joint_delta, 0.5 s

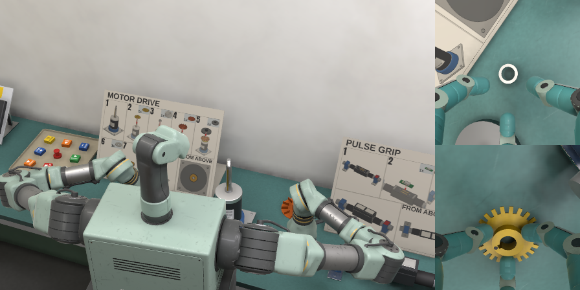R joints 43 56 -57 118 -154 115 9, 398 -296 816, 0 0 -100, -99 -11 0, 35, tips 0 -26 146, 22 13 146, -22 13 146. L joints 53 52 -68 126 -159 85 -75, 490 180 882, 48 -25 -84, -51 -86 -4, 44, tips 0 30 147, 26 -15 147, -26 -15 147. Torso joints 378. Base. Camera -916 -349 2258, 76 17 -62, 22 -98 -1

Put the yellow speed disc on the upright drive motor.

R501501501500502500499479t500509497i487492494m514492494 L500500500500500500500501t500499501i500500500m500500500 B500500500
